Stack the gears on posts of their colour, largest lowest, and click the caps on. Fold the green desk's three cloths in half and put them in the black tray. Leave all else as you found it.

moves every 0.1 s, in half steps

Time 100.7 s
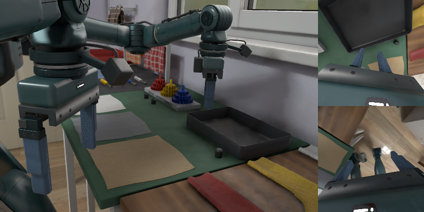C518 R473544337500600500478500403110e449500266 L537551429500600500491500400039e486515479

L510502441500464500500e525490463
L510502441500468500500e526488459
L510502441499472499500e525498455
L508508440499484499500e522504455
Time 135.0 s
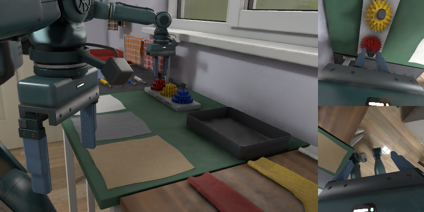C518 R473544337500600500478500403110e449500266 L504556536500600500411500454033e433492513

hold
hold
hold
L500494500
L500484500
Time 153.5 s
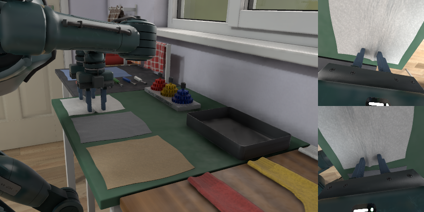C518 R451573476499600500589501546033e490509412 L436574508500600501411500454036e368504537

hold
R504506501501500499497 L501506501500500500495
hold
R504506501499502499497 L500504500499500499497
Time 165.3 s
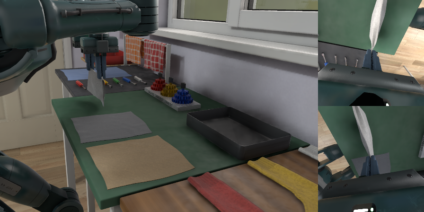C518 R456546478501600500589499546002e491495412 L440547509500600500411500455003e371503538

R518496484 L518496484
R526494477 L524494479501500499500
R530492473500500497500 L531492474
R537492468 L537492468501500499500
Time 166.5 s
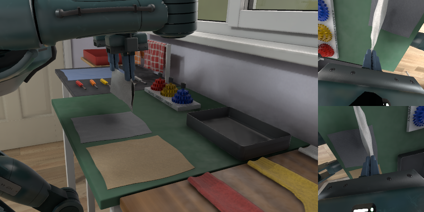C518 R483541452507600503589492546002e509493382 L467542484506600504411507455003e416505536

R554496449503500494500 L554496446503500494500e572478474
R555498448501500496500 L557498446504500493500e571474470
R555496448501500496500 L555494448502500491500
R554498446503500494500 L553496448501500493500
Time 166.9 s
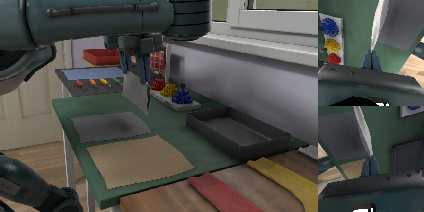C518 R495540441511599505588488545002e513493368 L479541473511599506412512455003e431501530

R555496448503500494500 L555496448503500494500
R555496445503500494500 L557496446504500493500
R554496446503500494500 L557496446504500493500
R555496448503500494500 L554496446501502493500
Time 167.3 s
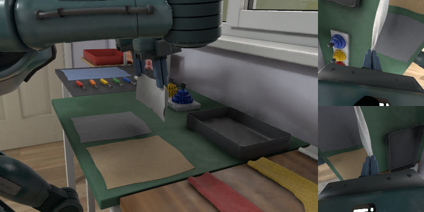C518 R507539430516598508588482545002e513493352 L491540461515599509412517455003e445500519

R555498448503500494500 L554498446501500493500
R555498448503500494500 L555498448504500493500
R555498448503500494500 L557496446504500493500
R555496448503502494500 L557496449504500493500
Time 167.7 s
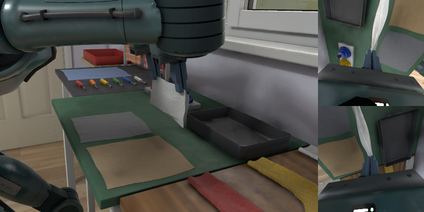C518 R519538418520597510587478545002e511495338 L503539450519598511413522456003e455499507

R559496453503500494500 L559496453502500491500e535484443
R565498461504500493500e485498454 L563496460502500491500
R569498471504500490500 L569498471504500490500
R570498485505500488500 L573498485505500488500
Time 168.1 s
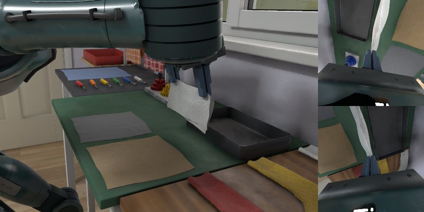C518 R533538410525596513585471544002e508495329 L517539441525596513415528456003e462496496

R575500498505500488500 L575498498506502487500
R575500509505500488500 L574500510506502487500
R573500520505500488500 L573500520505500488500
R571502526505500488500 L574500526505500488500
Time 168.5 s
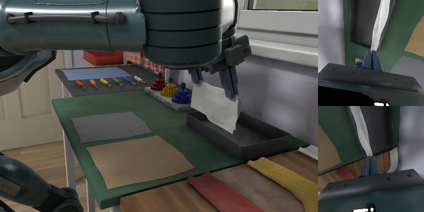C518 R549538411533593516583463542002e509496331 L533539443532593517417537458003e465496488

R569502528507500490500 L572502528504500490500
R568502529505500491500 L569504531504500490500
R567502531504500493500e510498539 L567504531502500491500
R560504530503500494500 L561504531503500494500
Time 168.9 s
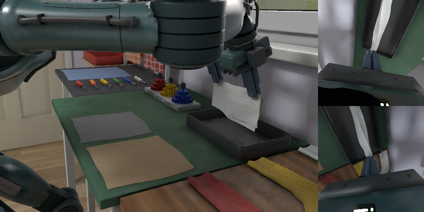C518 R564538417538590519580457541002e512497339 L548539448538590520420543459003e467496482

R552502526503500494500 L555504528503500494500
R545504525 L546506523
R537502522501500496500 L539504519
R529502518 L532502515501500499500
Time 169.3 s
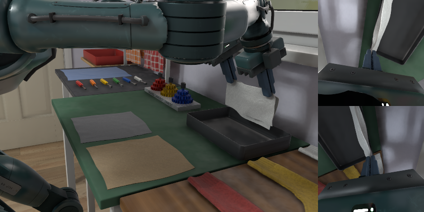C518 R574539422541589520579454541002e513498347 L558540454540589521421545459003e468496474

R525500512 L523502513503500497500
R516500509501500499500 L516500509
R510500507 L510500507
L506500503
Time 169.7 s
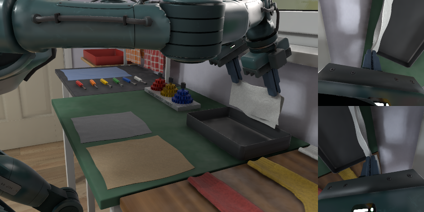C518 R577539424542589521579454540002e514498351 L562540456541589522421546460003e469496470

hold
hold
hold
hold
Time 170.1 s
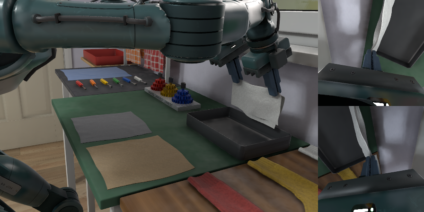C518 R578539424542588521579453540002e514498351 L562540456541589522421547460003e469496469

hold
hold
hold
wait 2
R500504500 L500502500
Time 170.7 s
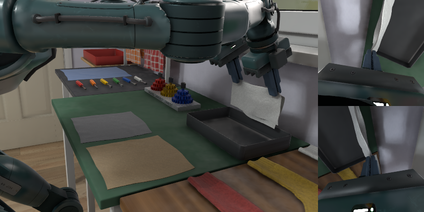C518 R578539424542588521579453540002e514498351 L562540456541589522421546460003e469496469

R499508499 L500506500
R497514500 L499512499
R496518499 L496518499
R494522497 L494522497
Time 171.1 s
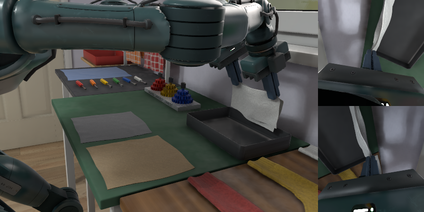C518 R577542424542589521579453540002e514499350 L562543456541588522421547460003e469498470

R494526497501500499500 L494526497
R493528499 L491528498
R493528496 L491528498499500499500
R491526495 L490526496
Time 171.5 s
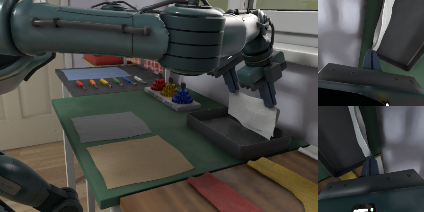C518 R576547423542588521579453540002e513502348 L560548455541588521421547460003e469501473

R490526493 L491526495
R488526495e498504487 L490526493
R487526494 L487526494
R487524494 L486524495
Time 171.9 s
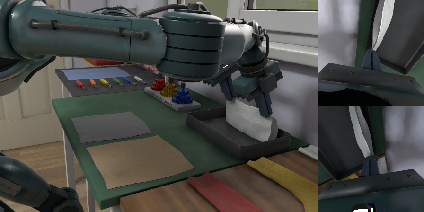C518 R573553422542588521579453540002e513504345 L558554454542588521421547460003e468505476

R485524492 L487522494
R483524492 L484524491500502500500
R484524491 L484522491
R484522491 L483520492
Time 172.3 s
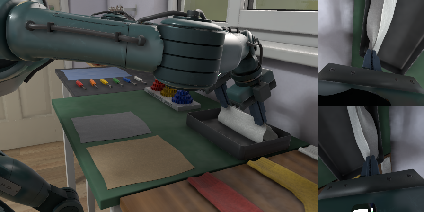C518 R570558420542588521579453540002e512506342 L554559452542588521421547460003e467508479

R483520492 L484520491e495506512
R481520491 L481522491e498502511
R482522490 L481520491e495508512
R482522490 L481520491e498508509
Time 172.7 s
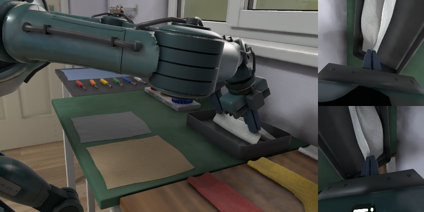C518 R567562419542588521579453540002e511508339 L551563451542588521421547460003e466509482

R481518491 L482520490e496510507
R480520490 L481520491
R481520491 L481518491
R478520491501498501500 L480520490
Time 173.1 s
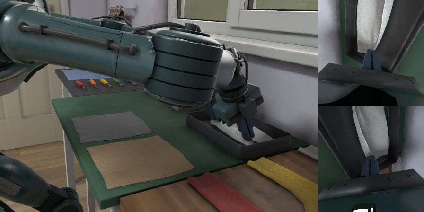C518 R562567416542588521579453540002e510510336 L547567448542588521421547460003e465511484

R481518491 L480518490
R484514491500500500500 L483514492
R487512494 L487512494
R491508495 L491508495
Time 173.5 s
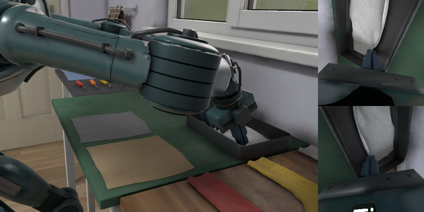C518 R559570415542588522578453540002e509511334 L543571446542588521421547460003e465513485

R494506495 L494506497
hold
hold
hold
hold
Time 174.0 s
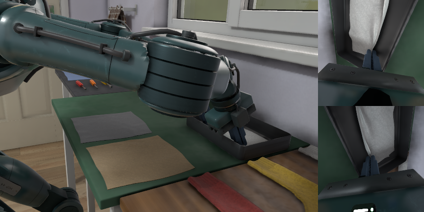C518 R558571414542588522579453540002e509511333 L542572446542588521421547460003e465514485

R500500500500500500518 L500500500500500500517
hold
hold
R499506499
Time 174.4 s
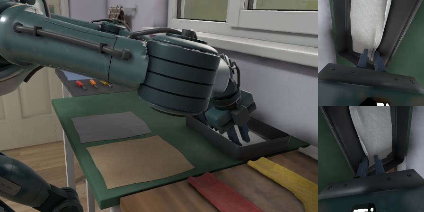C518 R558570414542588522578452540019e509511333 L542572446542588521421547460020e465514485

hold
hold
R494504497 L499496499
R493498496 L496490496
R490490493499500501500 L493482496500498500500
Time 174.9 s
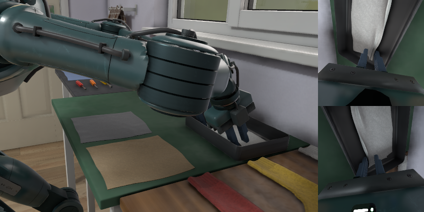C518 R557570414542588522579453540020e509511332 L541570445542588521421547460020e465513485

R490478493499500501500 L490476493500498500503
R487470494497500503500 L488468492499500501500
R484466494496500507503 L485462492497500506500
R484462494495500509500 L485460492496500507500
